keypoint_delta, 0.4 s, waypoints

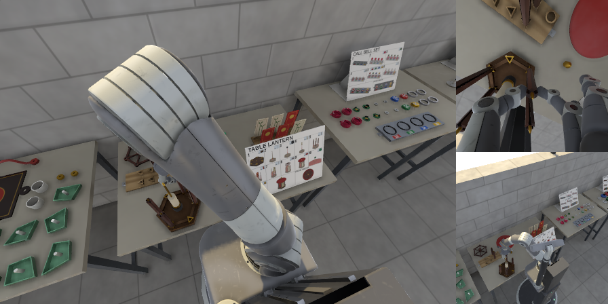R -225 724 390, 4 100 5, 66 -6 75, 16, tips 0 -21 175, 30 99 175, 0 18 177, -30 94 176. Base. Camera 1680, 0 81 58, 100 0 0

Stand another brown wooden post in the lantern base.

R500501500495501494505500506t500495500i500500500m500504500r500500500 B500500500
